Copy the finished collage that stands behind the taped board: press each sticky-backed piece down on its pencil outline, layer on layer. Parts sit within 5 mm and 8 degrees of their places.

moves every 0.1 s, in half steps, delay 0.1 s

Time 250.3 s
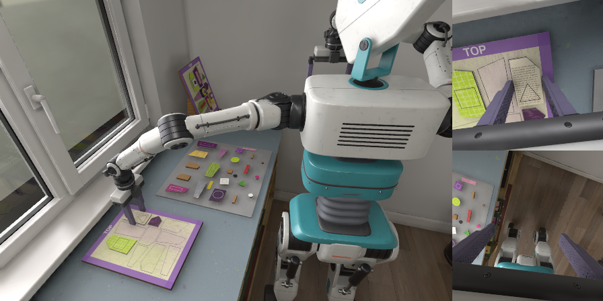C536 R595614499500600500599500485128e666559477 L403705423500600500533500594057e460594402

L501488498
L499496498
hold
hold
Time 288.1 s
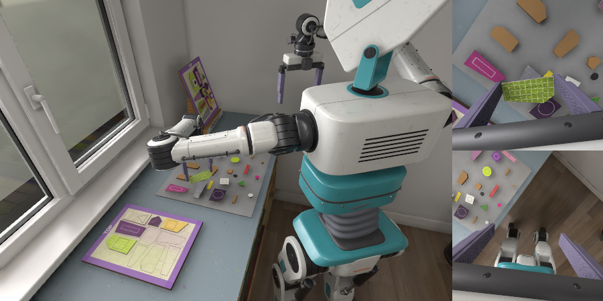C536 R563614483500600500598500520128e638559487 L461690464500600500588500547102e453603391

L475490430500556500500
L475492428498554499500
L475494428498554499500
L477496429500554500500
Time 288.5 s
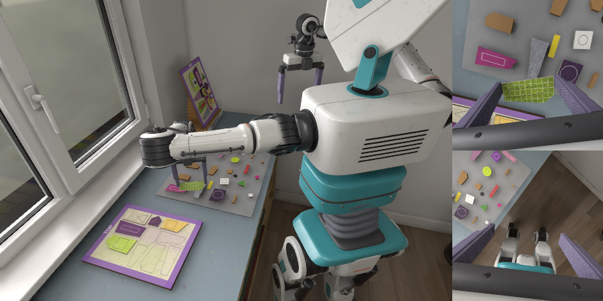C536 R563614483500600500598500520128e638559487 L455688448500600500600500506102e454591379

L475500428500554500500e520456454
L475502428500556500500e521462456
L475504430500556500500e522458467
L475506428498554499500e521462471
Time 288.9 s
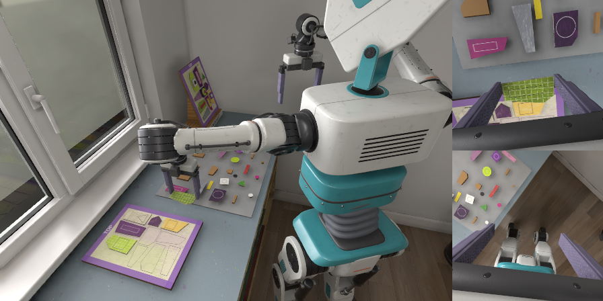C536 R563614483500600500598500520128e638559487 L450687432500600501593500464102e459580368

L475508428498554499500
L475510430500556500500
L475514430500556500500
L475514430500556500500
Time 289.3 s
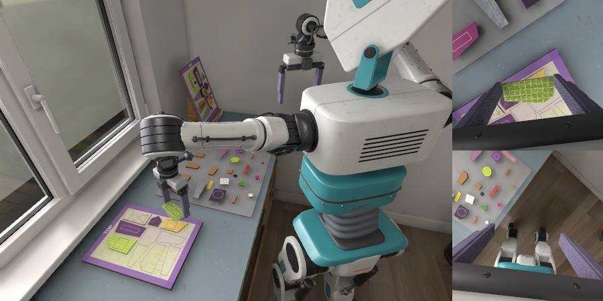C536 R563614483500600500598500520128e637559487 L444689416501600500570500429102e463573362

L475516430500556500500
L475518430499554502500
L476518431499554502500e513504477
L476520431498556499500e512510474
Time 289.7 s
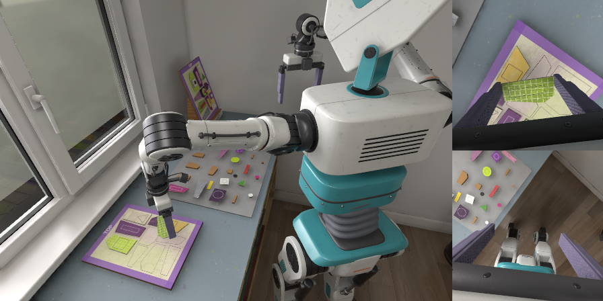C536 R563614483500600500598500520128e638559487 L439693400500600501535500406102e467570358

L476522433498556499500
L477520435500554500500
L480518440500548500500
L484514454499538502500
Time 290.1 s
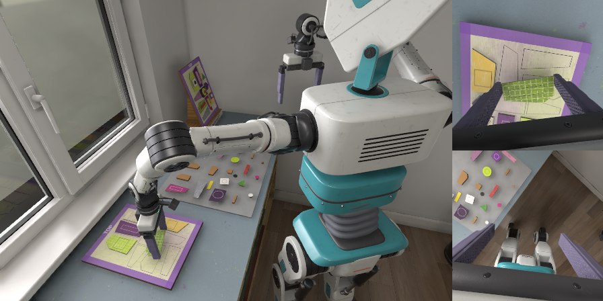C536 R563614483500600500598500520128e638559487 L434697387501600500499500400102e469573352

L488510469499526502500
L494506484498514499500
L497502495
L499500502500500500500
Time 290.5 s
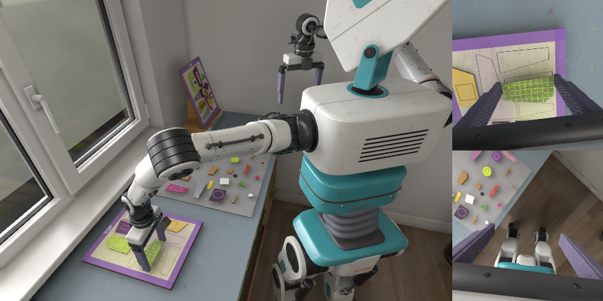C536 R563614483500600500598500520128e638559487 L431700377500600500473500404102e470575350

hold
L502502501
L502512499
L504522499500498500500
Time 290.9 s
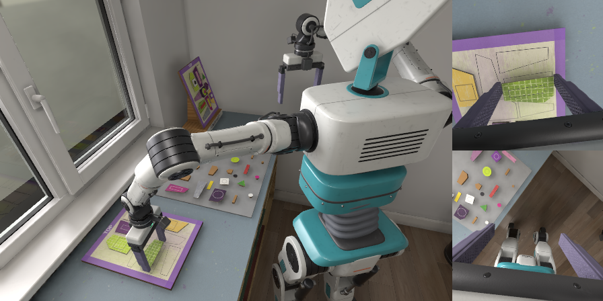C536 R563614483500600500598500520128e638559487 L431700378500600500473500404102e470575350

L502522499
L500514500
L500508500
L500504500502500501510
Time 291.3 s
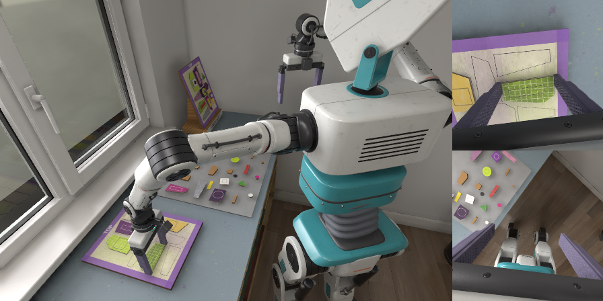C536 R563614483500600500598500520128e637559487 L431704377500600500474500403102e468577352

L500502500502500501506
hold
hold
hold
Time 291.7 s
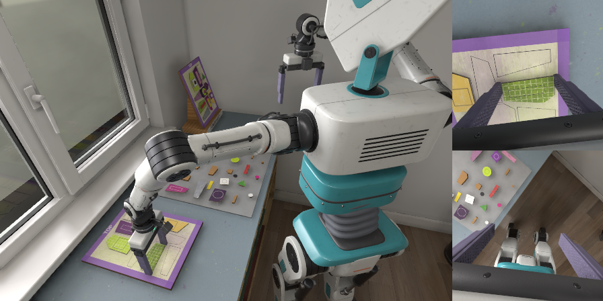C536 R563614483500600500598500520128e638559487 L431705377500600501474501403103e468577352

L500502500500500500500
hold
hold
L500492500
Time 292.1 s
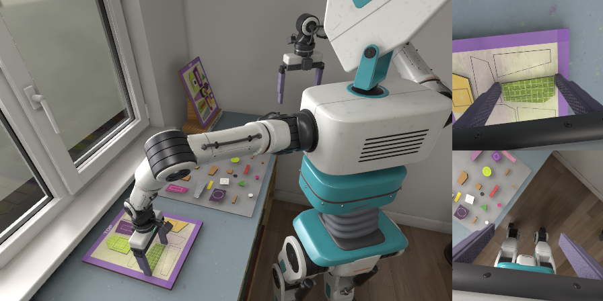C536 R563614483500600500598500520128e638559487 L431705377500600500474500403108e468577352

L498484499
L486486504
L475494507
L479498506
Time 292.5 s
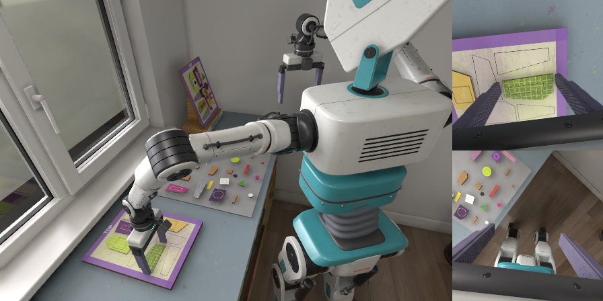C536 R563614483500600500598500520128e637559487 L430703378500600500474500403108e469576351

L493500502
hold
L500500500500500500460
L500500500500500500460
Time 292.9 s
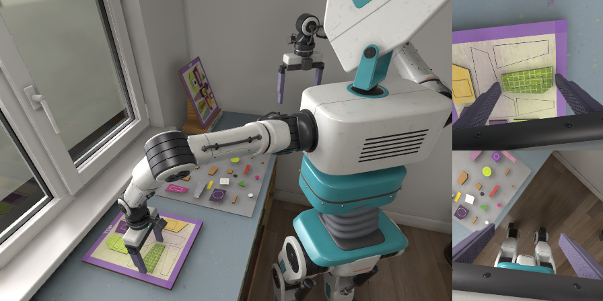C536 R563614483500600500598500520128e637559487 L428702378500600501474501403108e468577352

L500500500500500500460
L500500500500500500460
L500500500500500500460
L500500500500500500460
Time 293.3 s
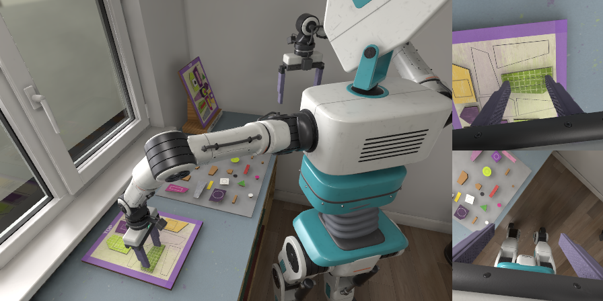C536 R563614483500600500598500520128e637559487 L428702378500600500474501404068e468577352

L500500500500500500460
L500500500500500500460
L500500500500500500460
hold
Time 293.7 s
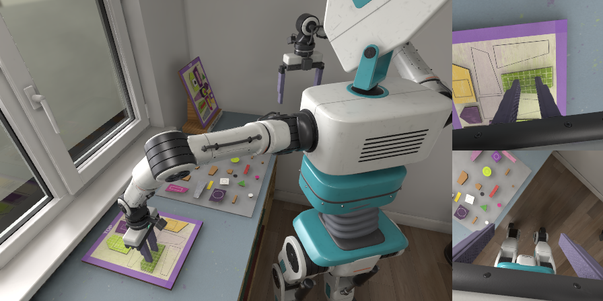C536 R563614483500600500598500520128e637559487 L428702378500600501474501404022e468577352

hold
hold
hold
L500506500
L500512500
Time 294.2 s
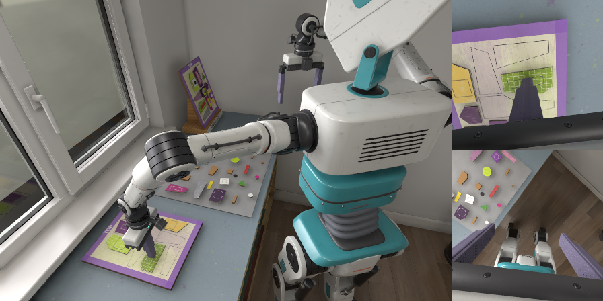C536 R563614483500600500598500520128e637559487 L428703378500600500474501404000e468577352

L500516500
L501516498
L501516498
hold
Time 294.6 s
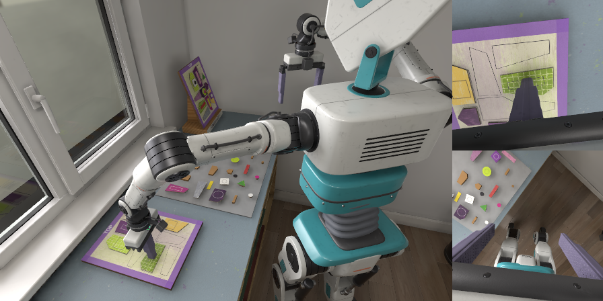C536 R564614483500600500598500520128e638559487 L427704378500600501474501403000e467578353

hold
L501496498
L502476501500498500540e515486486
L506464516500490500540e514480489
L515466534500478500540e506478502
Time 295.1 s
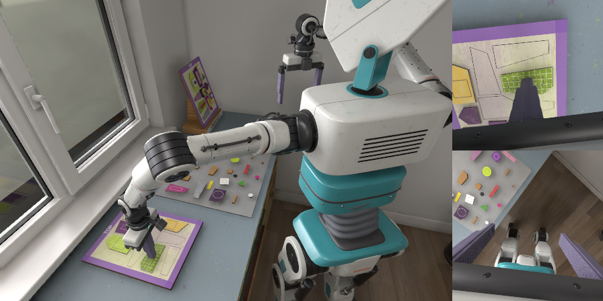C536 R563614483500600500598500520128e637559487 L427703378500600500474500403000e468577351

L524478559500466500540e495480517
L533488580500456500533e485484529
L538492590500452500500e479494536
L540494593500450500500e477504535
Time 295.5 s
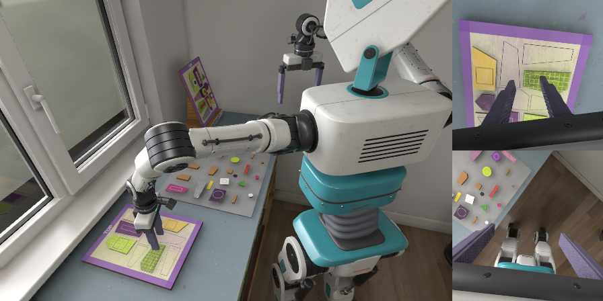C536 R563614483500600500598500520128e637559487 L433696391500600500499500400050e468573355

L540496593500448500500
L539498595500448500500
L539500595502450499500
L540500593502450499500
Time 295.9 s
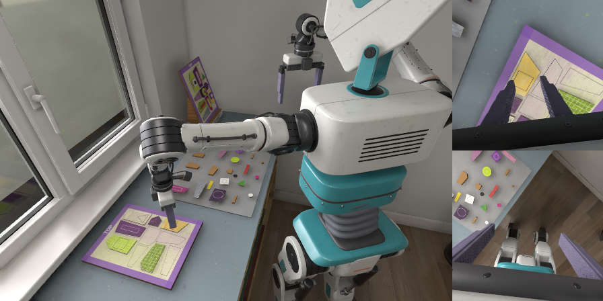C536 R563614483500600500598500520128e637559487 L442695412500600500536500407050e462575363

L540502593500448500500
L539504595500448500500
L539506595502450501500
L538508592502450501500
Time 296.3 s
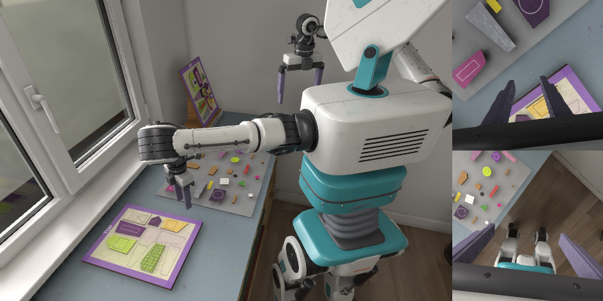C536 R563614483500600500598500520128e637559487 L451696433500600500569500428050e457585372

L537508588500450500500
L533508580500456500500
L525506564502466501500
L519504543502476501500
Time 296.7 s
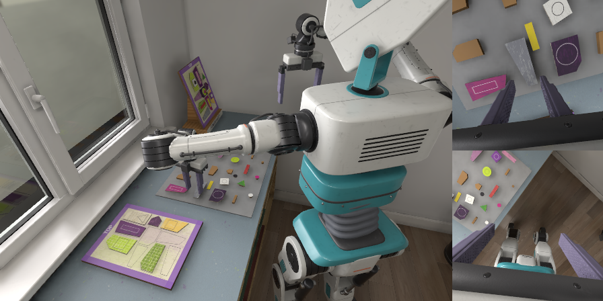C536 R563614483500600500598500520128e637559487 L459697452500600500590500457050e453598385

L508502521500488500500
hold
L500500500
hold
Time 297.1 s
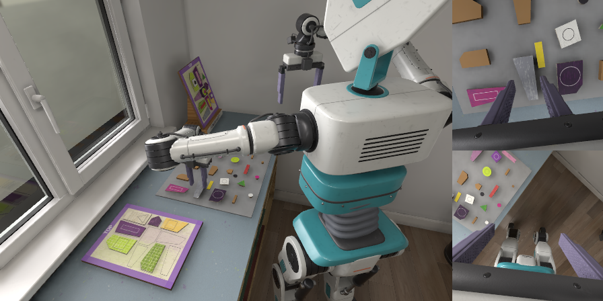C536 R563614483500600500598500520128e637559487 L461698458500600500595500467050e453602389

L500502500
L500514500
L501526498
L501526498
L500522500
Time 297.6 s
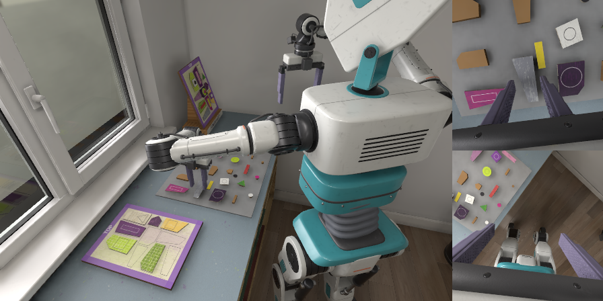C536 R563614483500600500598500520128e638559487 L461701458500600500595500467050e453603390

L500516500
L500508500
hold
hold
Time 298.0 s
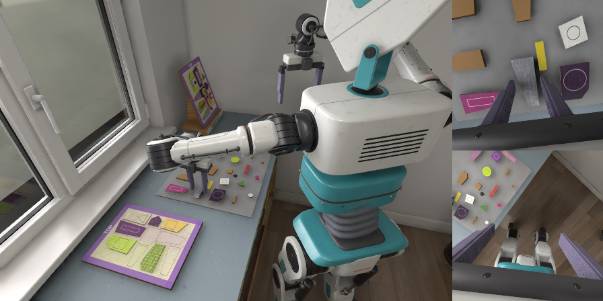C536 R563614483500600500598500520128e638559487 L461704458500600500594500467050e453605391

L500500500500500500479
hold
hold
hold
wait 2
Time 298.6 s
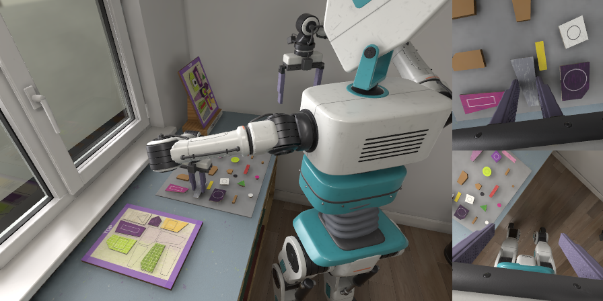C536 R563614483500600500598500520128e638559487 L461705458500600500595500467033e453605391

hold
hold
L500484500
L501466498
L498462485
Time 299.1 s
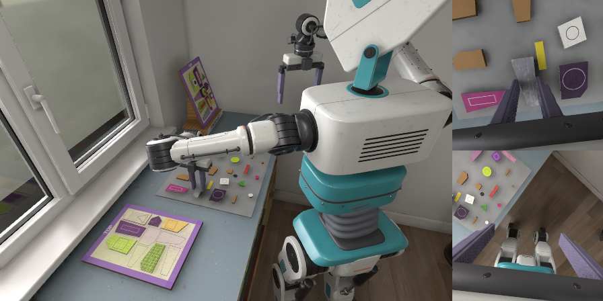C536 R563614483500600500598500520128e638559487 L461702458500600500594500467033e453604390

L492464469
L485464444
L482464418
L480466405e521428421
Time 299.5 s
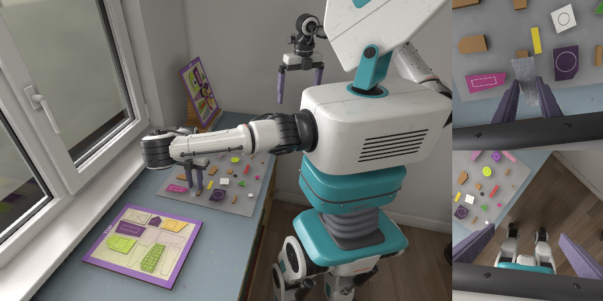C536 R563614483500600500598500520128e638559487 L459695451500600500594501467033e453596383

L478470404
L477478402
L478486398
L478494398
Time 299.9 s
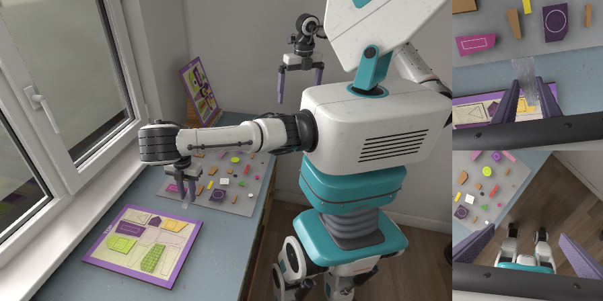C536 R563614483500600500598500520128e638559487 L454688426500600500594500467033e460580366

L477502400
L475512399500498500500
L475520399e533478464
L477526402e525490470
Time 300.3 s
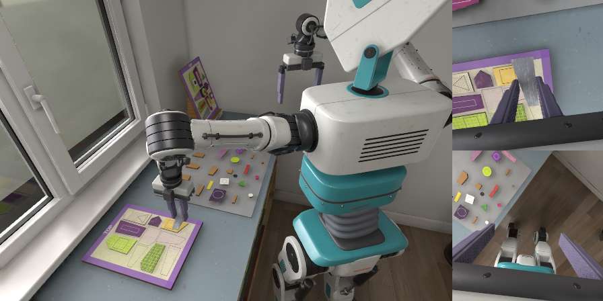C536 R563614483500600500598500520128e638559487 L449689404500600501595500468033e468568356

L477532406e517498476
L478536410
L482534418
L486526435
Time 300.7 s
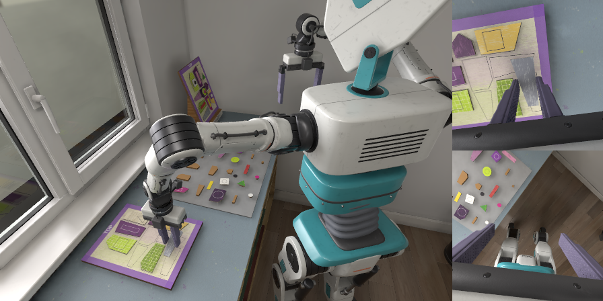C536 R563614483500600500598500520128e638559487 L444697383500600501595500468033e473568350

L490518457
L495510480
L500504494
hold
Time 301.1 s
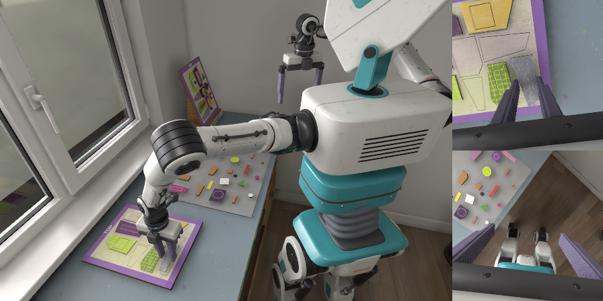C536 R563614483500600500598500520128e638559487 L442700375500600501595500468033e474570348

hold
L502512501500496500500
L502524501500494500500
L499522502
L499514502
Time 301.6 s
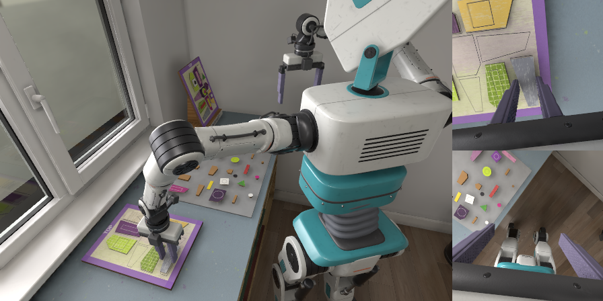C536 R563614483500600500598500520128e637559487 L443703375500600500595500470033e472571349

L500508500
L500504500500500500510
L500502500500500500506
hold
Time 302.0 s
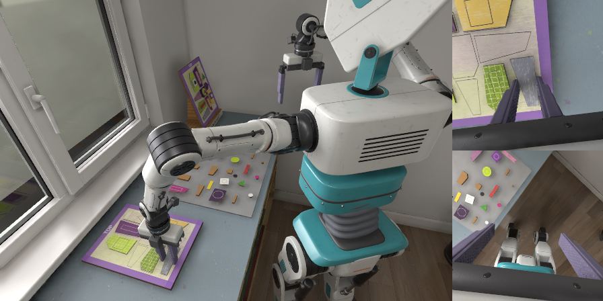C536 R563614483500600500598500520128e637559487 L442705375500600500596500471033e471572350

hold
hold
hold
hold
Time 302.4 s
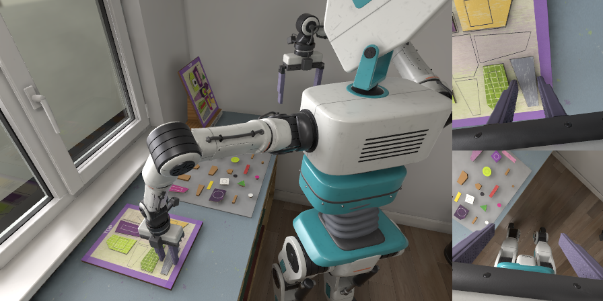C536 R563614483500600500598500520128e637559487 L442705375500600500596500471039e471572350

hold
L500492500
L500484500
L503486505
L503494511
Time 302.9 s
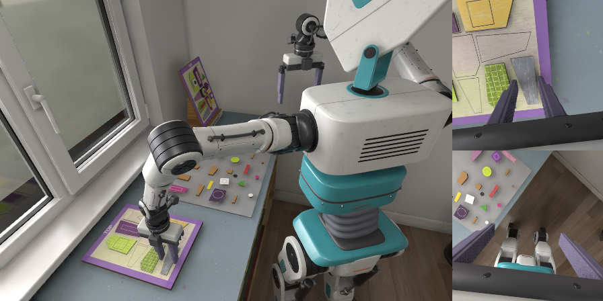C536 R563614483500600500598500520128e637559487 L443703375500600500596500471039e472571350

hold
hold
hold
L499500502500500500461
hold
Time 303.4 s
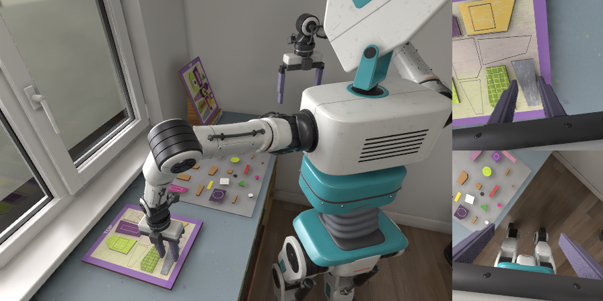C536 R563614483500600500598500520128e637559487 L443702377500600500596500471039e472571350

L500500500
hold
hold
hold
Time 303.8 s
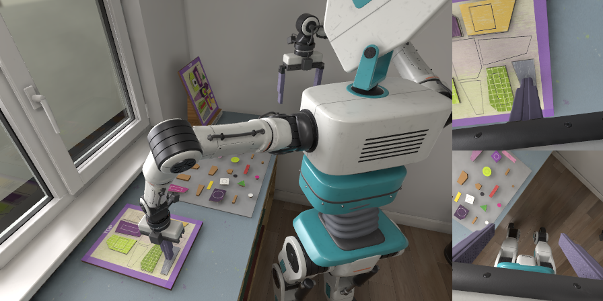C536 R563614483500600500598500520128e637559487 L443702377500600500596500471000e471571350

L500504500
L500508500e499510498
L500514500
L500518500
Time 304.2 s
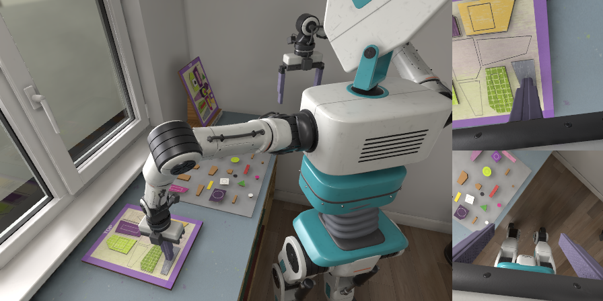C536 R563614483500600500598500520128e637559487 L443704377500600500596500471000e471571350

L500516500
hold
hold
hold
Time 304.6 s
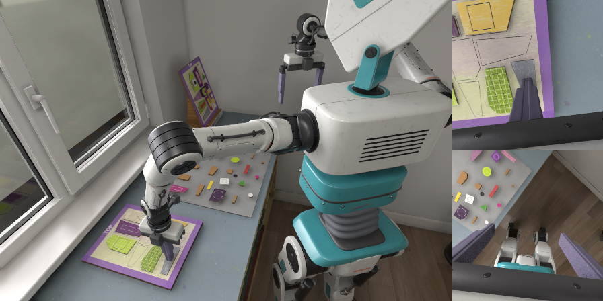C536 R564614483500600500598500520128e638559487 L443704377500600500596501471000e471572350

hold
L500496500
L499476502501500498540
L497464516500500500540
L500466535500502500540
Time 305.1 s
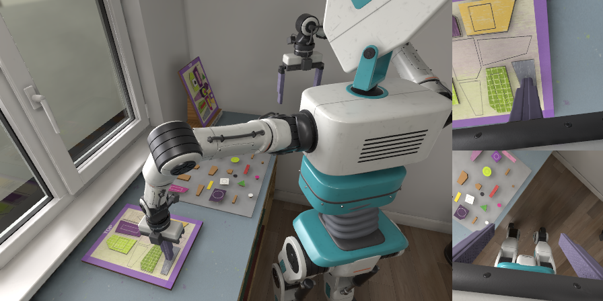C536 R563614483500600500598500520128e637559487 L443702377500600500596500471000e472571349

L498478564500502500540
L494488586500502500540e476510526
L495492596500502500540e471522529
L494494598500502500540e467528534
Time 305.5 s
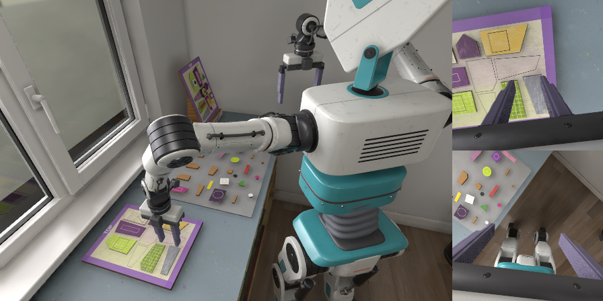C536 R563614483500600500598500520128e637559487 L442696390500600500595500469057e470570353

L494496598500502500535e466532538
L494498600500504500500e468534539
L494500600e466544544
L494500600502502501500
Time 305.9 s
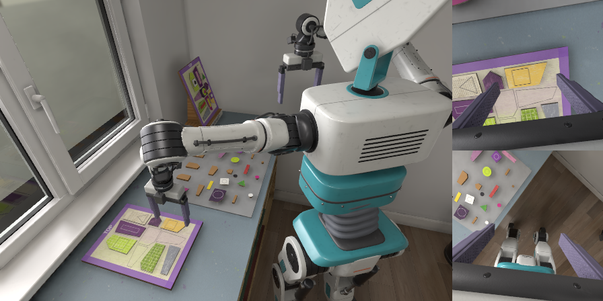C536 R563614483500600500598500520128e637559487 L441695412500600500594500467113e462577362

L494502600502502501500
L494506598500504500500
L494506600
L494508600501502502500
